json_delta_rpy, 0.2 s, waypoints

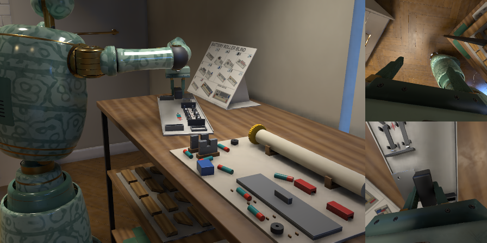R 603 -251 61, 1 0 -100, -66 75 0, 36. L 361 381 128, 0 0 -100, 0 -100 0, 110. Base. Camera -755 -1254 442, 78 56 -30, 58 -81 -1

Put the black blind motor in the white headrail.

{"right": {"position": {"x": -0.6, "y": -0.7, "z": -7.2}, "rotation": {"roll": 0.0, "pitch": 0.3, "yaw": 0.4}, "grip": 0.22}, "left": {"position": {"x": 0.8, "y": 0.4, "z": -0.2}, "rotation": {"roll": 0.0, "pitch": 0.0, "yaw": 0.1}}, "base": {"forward": 0.0, "left": 0.4, "turn_left": 0.1}}
